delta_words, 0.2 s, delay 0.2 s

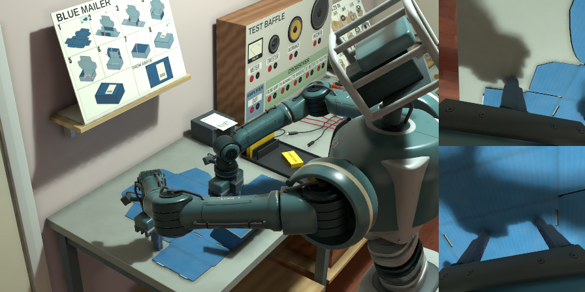R 13 1044 1446, 0 100 0, 61 0 79, 90. L -174 1046 1283, 2 100 1, 61 -2 79, 0. Base. Camera 1858, 0 50 87, 100 1 0

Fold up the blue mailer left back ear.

R right 3 down 19 near 4 tipright 1 close 1 L left 5 down 3 away 24 tipaway 0 B500500500
